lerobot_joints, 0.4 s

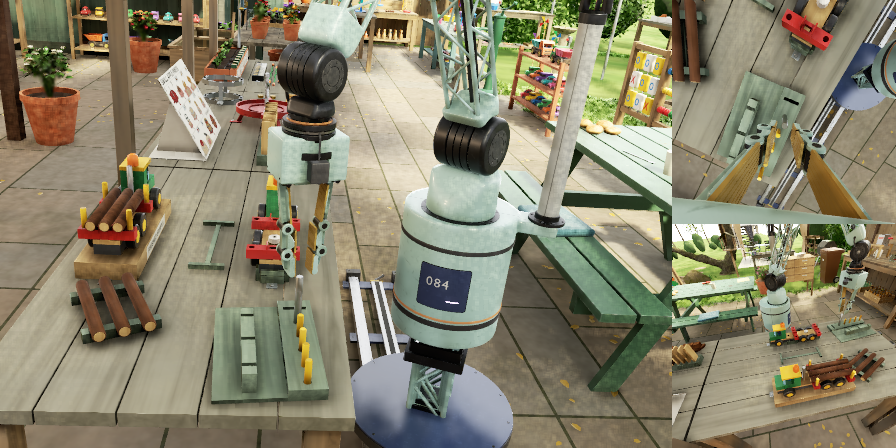R joints 22 22 125 0 33 116, 568 -221 157, 0 0 -100, -67 74 0, 30. Torso joints 34. Base. Camera 1509 122 667, -88 -26 -40, -32 95 7
{"j1.pos": 22.2, "j2.pos": 22.4, "j3.pos": 124.8, "j4.pos": -0.3, "j5.pos": 32.8, "j6.pos": 115.9, "grip.pos": 17, "t1.pos": 34.1, "forward.pos": 0.0, "left.pos": 0.0, "turn_left.pos": 0.0}

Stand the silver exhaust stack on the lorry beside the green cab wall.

{"j1.pos": 22.2, "j2.pos": 25.3, "j3.pos": 126.6, "j4.pos": 0.4, "j5.pos": 27.8, "j6.pos": 114.8, "grip.pos": 17, "t1.pos": 33.9, "forward.pos": 0.1, "left.pos": 0.1, "turn_left.pos": 0.0}
